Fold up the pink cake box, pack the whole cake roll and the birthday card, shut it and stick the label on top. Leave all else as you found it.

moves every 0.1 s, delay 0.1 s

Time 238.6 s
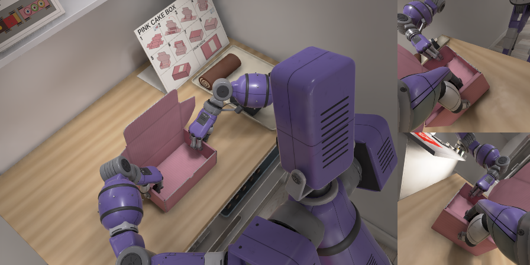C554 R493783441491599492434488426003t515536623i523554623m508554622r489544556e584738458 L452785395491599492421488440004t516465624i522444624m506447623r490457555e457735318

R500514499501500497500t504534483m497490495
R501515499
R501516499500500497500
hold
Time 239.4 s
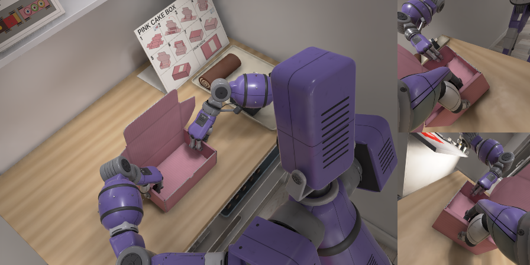C554 R493783441494600496433493426003t516536623i523554623m506554622r489544555e582737458 L452785395491599492421488440004t516465624i522444624m506447623r490457555e457735318

R501517499501500496500t503525490i498493498m500494497
R501518499501500496500t502523491i498493498
R500518498501500496500t502522492i499493498m499495498
R500519498501500496500t502521492i499494497
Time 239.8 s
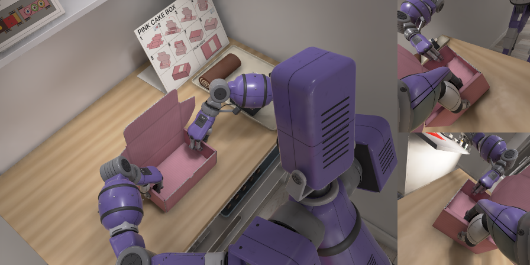C554 R493784441497600499433497425004t516536623i523555624m506555622r489544555e581737458 L452785395491599492421488440004t516465624i522444624m506447623r490457555e457735318

R501518499t502521492
R501517499499500497500i499495498
hold
Rt501520493m500496499
